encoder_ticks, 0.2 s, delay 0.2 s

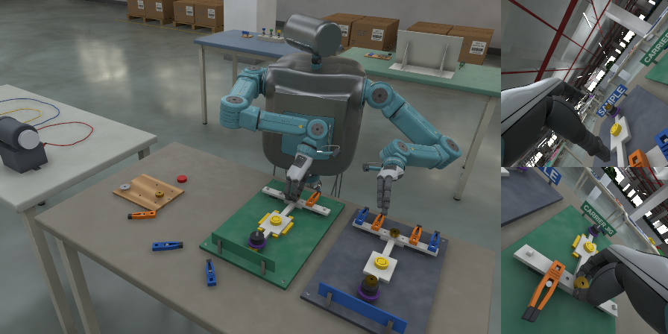R joints 98 1 -97 100 55 -104 120, 473 30 48, 0 -1 -100, 92 -39 0, 18, tips 13 30 124, 24 62 125, 6 64 125. L joints 26 57 -22 130 0 -51 48, 571 290 131, 70 8 -71, -71 19 -68, 96, tips 15 12 123, 21 -106 124, 4 -106 125. Torso joints 242. Base. Camera 1479 175 748, -82 -25 -51, -30 95 2
3166,2063,949,3189,2674,864,3412,18,13,30,124,24,62,125,6,64,125,2349,2700,1795,3528,2053,1469,2598,96,15,12,123,21,-106,124,4,-106,125,242,0,0,2048

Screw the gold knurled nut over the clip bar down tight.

3176,2003,941,3094,2756,796,3573,3,20,55,115,21,49,120,6,52,119,2349,2701,1795,3528,2054,1470,2598,96,15,12,123,21,-106,124,4,-106,125,242,0,0,2048
